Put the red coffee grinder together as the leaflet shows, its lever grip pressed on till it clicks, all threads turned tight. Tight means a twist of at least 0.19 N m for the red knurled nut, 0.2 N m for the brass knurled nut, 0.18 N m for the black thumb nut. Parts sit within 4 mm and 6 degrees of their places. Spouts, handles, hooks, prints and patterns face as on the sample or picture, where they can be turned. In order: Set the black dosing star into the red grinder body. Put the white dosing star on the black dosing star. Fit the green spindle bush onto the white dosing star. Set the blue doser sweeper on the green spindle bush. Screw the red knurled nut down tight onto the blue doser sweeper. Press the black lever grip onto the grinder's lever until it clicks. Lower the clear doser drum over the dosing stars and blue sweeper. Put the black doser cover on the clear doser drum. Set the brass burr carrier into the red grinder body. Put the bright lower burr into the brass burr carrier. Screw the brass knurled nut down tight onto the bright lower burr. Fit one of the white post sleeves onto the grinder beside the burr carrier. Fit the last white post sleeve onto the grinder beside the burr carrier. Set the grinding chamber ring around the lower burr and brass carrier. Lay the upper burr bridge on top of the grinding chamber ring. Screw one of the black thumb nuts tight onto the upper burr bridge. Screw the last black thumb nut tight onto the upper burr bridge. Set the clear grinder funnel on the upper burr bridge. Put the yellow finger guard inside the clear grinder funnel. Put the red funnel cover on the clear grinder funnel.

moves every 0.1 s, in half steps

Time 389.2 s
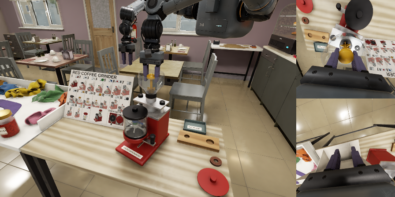C528 R465577507499600499593500463036e492483572 L503571418500600500407500536040e573474415

L501500502500500500500
hold
hold
hold
hold
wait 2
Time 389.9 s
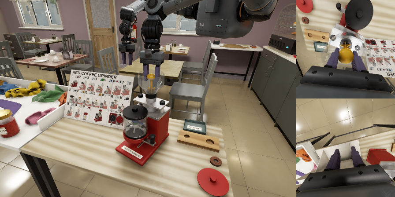C528 R465577507499600499593500463036e492484572 L504571418501600500407500536041e573474414

L500502500501500502500
L500504500
L502504499
L500504500
L500506500
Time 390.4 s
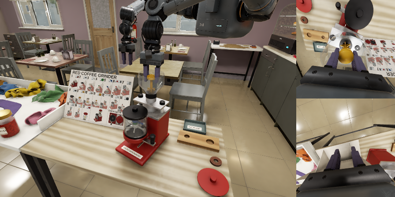C528 R465577507499600499593500463036e492484572 L504572418500600501407499536041e574474414

L502506499
L502506499
L499506498
hold
hold
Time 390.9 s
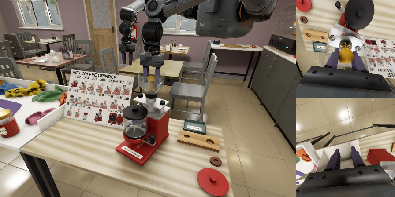C528 R465577507499600499593500463036e492484572 L504573418500600501407499536040e573475414

hold
L502500499500500500511
hold
hold
hold
hold
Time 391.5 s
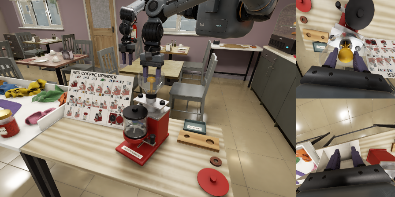C528 R465577507499600499593500463036e492484572 L504573418500600501407499536052e574475413

hold
L498500501
hold
L500500500
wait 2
L500488500
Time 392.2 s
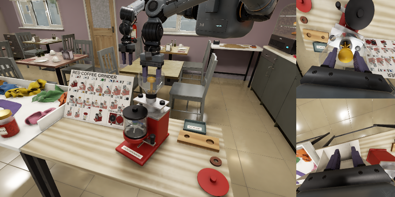C528 R465577507499600499593500463036e492484572 L504573418500600501407500536051e573475414

L500472500
L500446500
L502426496500500500487
L515420483
L532428468499498498500
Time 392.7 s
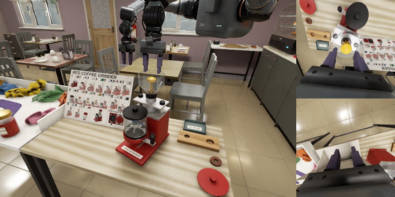C528 R465577507499600499593500463036e492484572 L504560417499600501407499536051e577466413

L551464449
L564504433500498500500e560488453
L572524426
L573526428
L571528429500498500500
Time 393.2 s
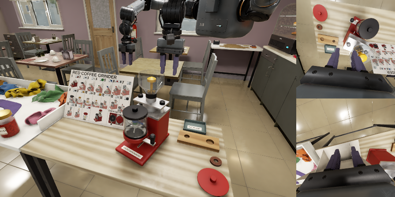C528 R465577507499600499593500463036e492483572 L522557399499600501406499534038e594464401

L568528429e562526456
L570528427e560530460
L570530427499498498500e560522467
L570528427e559526470
L568528429500498500500e560532472
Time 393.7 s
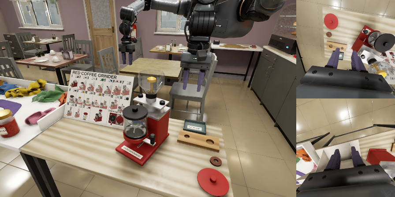C528 R465577507499600499593500463036e492483572 L542565378500600501405500533038e611471390

L570528427
L568530429500498500500
L565538431e544534484
L562550437500498500500e538542485
L554566447e530548488
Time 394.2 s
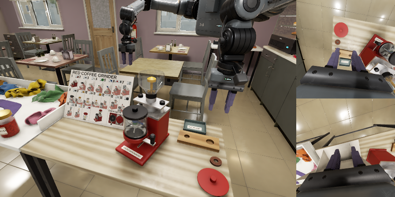C528 R465577507499600499593500463036e492484572 L560575359500600501405499531038e624480385

L542580457498498501500e520560490
L529592470e506560494
L515600483500498500500e486550497
L506602494500498500500
L499602498498498501500
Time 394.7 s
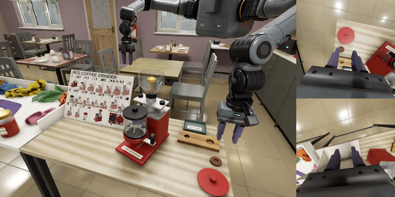C528 R465577507499600499593500463036e492483572 L567601351500600501404499529038e623495384

L500604500498498501500
L498604501498498501500
L498602501
L498598501500498500500
L500586500
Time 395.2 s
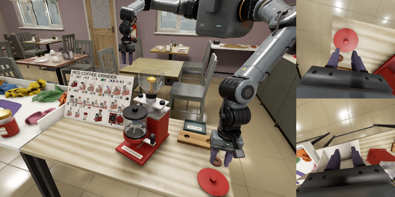C528 R465577507499600499593500463036e492484572 L567630351500600501404500528038e613513388

L498570501498498501500
L500546500
L500528500
L499512498
hold
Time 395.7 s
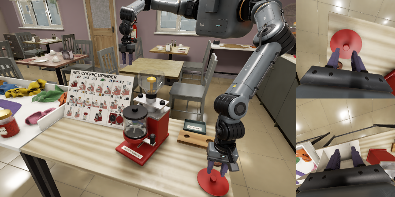C528 R465577507499600499593500463036e492484572 L567642352500600500404500527038e608522392

hold
hold
hold
L498510497
L497520492
L497536495
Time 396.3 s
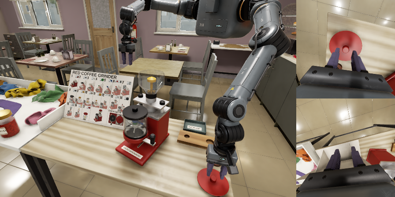C528 R465577507499600499593500463036e492484572 L567644351499600500404499527038e606525394

L498544497
L500538500499502498500
L500522500
L499510498
hold
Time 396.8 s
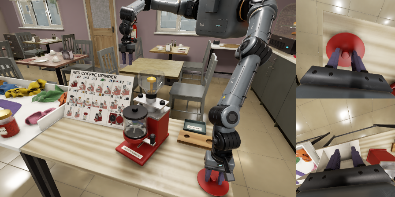C528 R465577507499600499593500463036e492484572 L566652350500600500404500528038e600535402

hold
L502498499500500500479
hold
hold
hold
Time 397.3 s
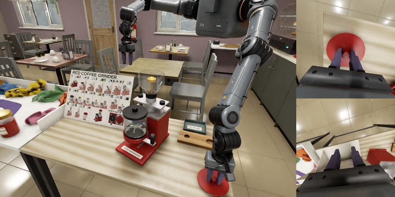C528 R465577507499600499593500463036e492484572 L567652350500600500404500528024e600535402

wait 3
L500500500500500500494
hold
hold
L500488500
L500472500
L499444498
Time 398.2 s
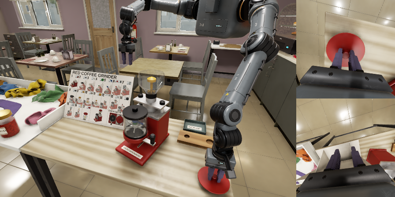C528 R465577507499600499593500463036e492484572 L567647350500600500404500528023e602531399

L499420498
L499404498e547410454
L500396500e545412462
L501394502e543422471
L501394502e541430479
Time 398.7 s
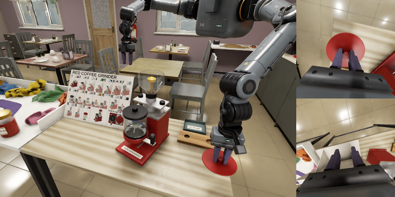C528 R465577507499600499593500463036e492484572 L567620350500600499404500528023e615508386

L500394500e535434485
L502394499
L500394500
L498394501
L497394502
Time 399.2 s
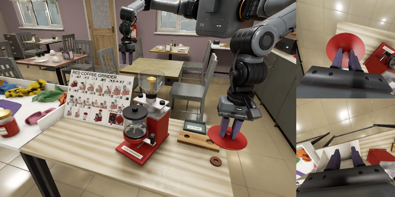C528 R465577507499600499593500463036e492484572 L567590350500600500404500528023e625492383

L493396507
L480400520
L465410534
L449426551e475460509
L441442563e465454512
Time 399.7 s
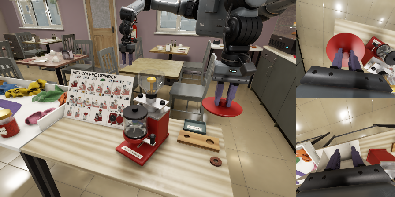C528 R465577507499600499593500463036e492484572 L558565360500600500404500528023e625481384

L433458570e455464514
L428472574e447470517
L429478575e443466522
L429478575
L428480576e437476528
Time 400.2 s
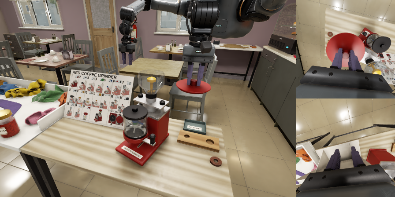C528 R465577507499600499593500463036e492484572 L538558381500600500404500527023e611472390

L428480576e434472534
L428478576e435478536
L429478575e435484539
L429480575e434480546
L428478576e433478554
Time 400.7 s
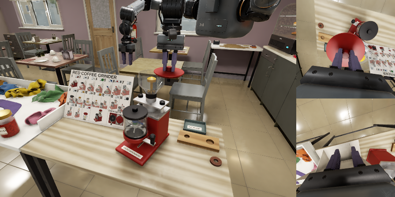C528 R465577507499600499593500463036e492483572 L518552402500600500404500528023e592465401

L428478574e435484558
L432484571e436496557
L446508557e448510542
L463530540
L483532518
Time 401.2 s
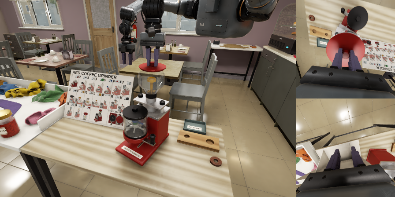C528 R465577507499600499593500463036e492483572 L504554418500600500404500528023e577466414

L495524503
L499514498
hold
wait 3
L500500500
L499504498
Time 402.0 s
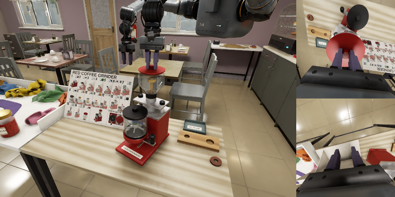C528 R465577507499600499593500463036e492483572 L504556418500600500404500528023e576468414

L499508498
L500508500
L500508500
L500508500
L502508499
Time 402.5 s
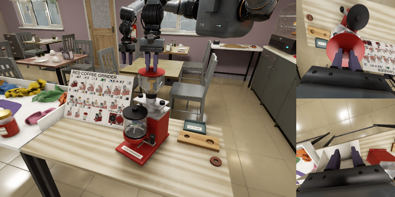C528 R465577507499600499593500463036e492483572 L504558418500600500404500528023e575469414

L502508499
L500506500500500500511
hold
hold
L500500500
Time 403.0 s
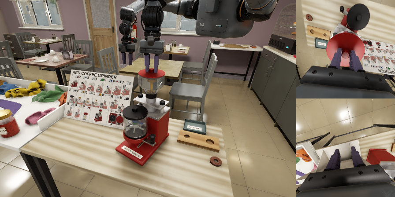C528 R465577507499600499593500463036e492483572 L504560418500600500404500528034e575470414

hold
hold
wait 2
L500490500
L502474499500500500536
L504454491
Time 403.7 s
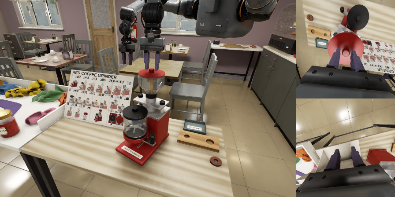C528 R465577507499600499593500463036e492483572 L504556417500600500404500528034e576468414

L508442479
L518454451
L529476423
L535492409
L533498413e528496477
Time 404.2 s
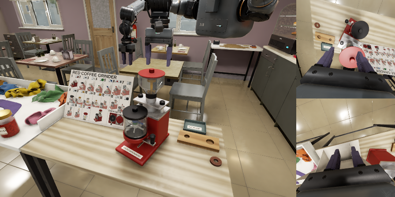C528 R465577507499600499593500463036e492483572 L510547402500600500404500528070e582464409

L529500425
L524500440
L515500460
L508500476
L504502488
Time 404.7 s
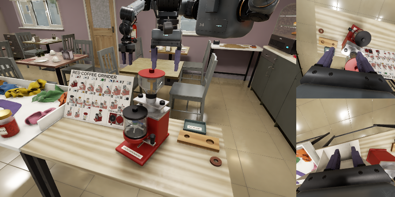C528 R465577507499600499593500463036e492483572 L515547387500600500404500528070e586464406

hold
hold
hold
hold
hold
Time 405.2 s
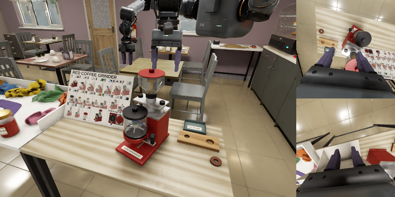C528 R465577507499600499593500463036e492483572 L515548387500600500404500528070e586464406

hold
hold
hold
hold
hold
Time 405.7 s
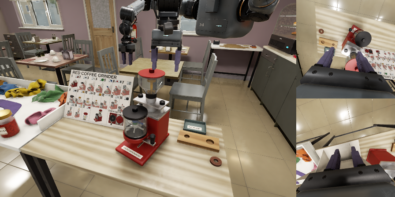C528 R465577507499600499593500463036e492483572 L515548387500600500404500528070e586464406

done
